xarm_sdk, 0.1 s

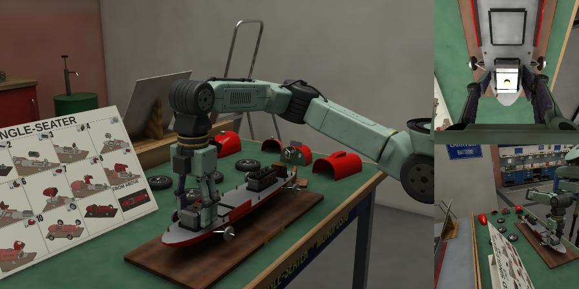R 613 339 98, 0 0 -100, -100 0 0, 61. Base. Camera 45 1001 508, 58 -76 -29, -80 -60 -1
arm.set_servo_cartesian([613.2, 338.6, 98.3, -179.8, -0.3, -90.0])
arm.set_gripper_position(433)
base.move(0.0, 0.0, 0.0)

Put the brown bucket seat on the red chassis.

arm.set_servo_cartesian([613.6, 327.8, 137.3, -179.8, -0.3, -89.5])
arm.set_gripper_position(298)
